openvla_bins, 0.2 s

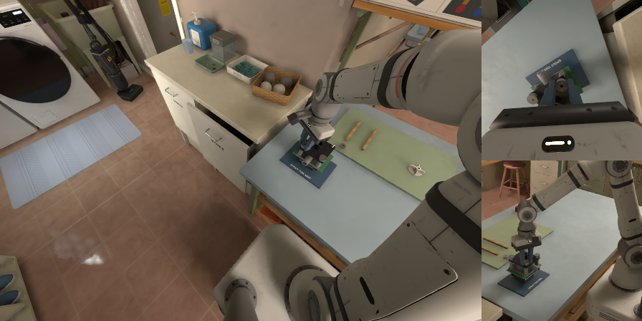R 229 -59 615, 0 53 85, -35 -79 50, 23. Base. Camera 626, 0 -53 -85

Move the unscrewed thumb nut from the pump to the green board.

128 127 128 128 80 52 46 128 128 128
